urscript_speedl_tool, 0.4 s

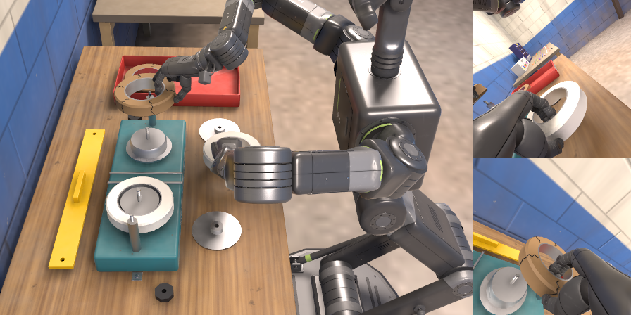R -144 831 1129, -25 96 8, -92 -26 28, 25, tips 14 29 124, 24 68 125, 7 69 126, -10 42 56, -22 42 51. L 23 970 1016, -1 95 30, 5 30 -95, 25, tips 14 -26 124, 23 -65 125, 6 -67 126, -10 -41 57, -22 -41 52. Base. Camera 1851, 2 68 73, 100 -4 0

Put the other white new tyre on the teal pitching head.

speedl(in_tool([-0.245, -0.012, -0.001, -0.01, -0.02, 0.05]), a=5) # right
rq_move(229) # right
set_thumb([0.000, 0.000, 0.000]) # right
set_index([0.000, 0.000, 0.000]) # right
set_middle([0.000, 0.000, 0.000]) # right
set_ring([0.000, 0.000, 0.000]) # right
set_little([0.000, 0.000, 0.000]) # right
speedl(in_tool([-0.140, -0.103, -0.151, -0.08, -0.18, -0.64]), a=5) # left
rq_move(229) # left
set_thumb([0.003, -0.006, 0.000]) # left
set_index([0.000, 0.002, 0.000]) # left
set_middle([0.000, 0.003, 0.000]) # left
set_ring([0.001, -0.005, -0.003]) # left
set_little([-0.001, -0.003, -0.003]) # left
set_base([0.000, 0.000, 0.000])
